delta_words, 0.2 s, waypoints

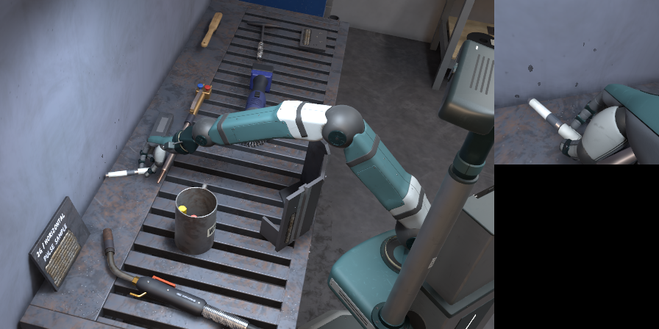R -172 1094 1144, -43 85 -30, -57 0 82, 9, tips 16 30 124, 16 64 125, 6 44 67. Camera 1908, 7 67 74, 99 -10 0

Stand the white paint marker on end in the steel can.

R up 20 tipaway 0 close 4t499503500i500498500m500501500
